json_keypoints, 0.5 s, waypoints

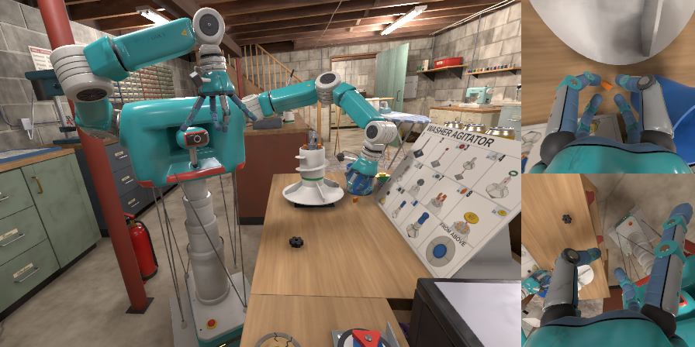R 418 38 321, 0 1 -100, -100 -9 0, 31, tips 0 -22 124, 92 0 113, 0 22 123, -95 0 110. L 425 488 51, -29 -13 -95, -93 -18 31, 31, tips 0 22 123, 22 0 123, 0 -22 123, -22 0 123. Base. Camera 1003 -113 380, -88 37 -30, 41 91 -8
{"right": {"points": [417.2, 37.6, 440.5, 443.3, 40.5, 320.6, 392.3, 36.0, 320.4], "thumb": [0.0, -22.4, 123.5], "index": [91.5, 0.0, 112.6], "middle": [0.0, 22.2, 122.9], "ring": [-95.0, 0.0, 109.7]}, "left": {"points": [460.2, 503.0, 165.1, 401.4, 483.1, 59.3, 448.9, 492.2, 43.4], "thumb": [0.0, 22.5, 123.0], "index": [22.3, 0.0, 123.2], "middle": [0.0, -21.8, 122.8], "ring": [-22.0, 0.0, 123.2]}, "base": [0.0, 0.0, 0.000]}

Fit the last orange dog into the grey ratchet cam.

{"right": {"index": [96.0, 0.0, 108.5], "middle": [0.0, 22.3, 122.9], "ring": [-96.4, 0.0, 108.9]}, "left": {"points": [462.7, 501.0, 138.8, 404.6, 488.1, 32.0, 448.1, 497.3, 17.4], "thumb": [0.0, 18.5, 123.0], "index": [18.3, 0.0, 123.2], "middle": [0.0, -18.8, 122.8], "ring": [-18.0, 0.0, 123.2]}, "base": [0.2, 0.0, 0.000]}
